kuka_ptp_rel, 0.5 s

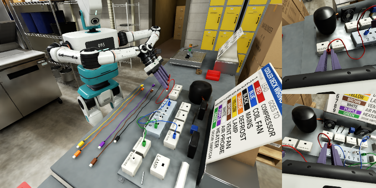R joints 93 -8 -94 79 54 -75 72, 558 163 173, 63 17 -75, 33 -94 6, 15. L joints 107 73 -120 140 41 -76 88, 453 326 130, 62 19 -76, 23 -97 -6, 15. Torso joints 388. Base. Camera 971 -449 599, -60 58 -55, 71 71 -3

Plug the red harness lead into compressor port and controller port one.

R: PTP_REL {A1 -6.86, A2 -2.28, A3 -6.08, A4 -5.95, A5 -8.87, A6 7.63, A7 7.70}
R: GRIP(0.0)
L: PTP_REL {A1 -1.00, A2 0.78, A3 -1.37, A4 -0.17, A5 -5.47, A6 1.16, A7 5.13}
L: GRIP(0.0)
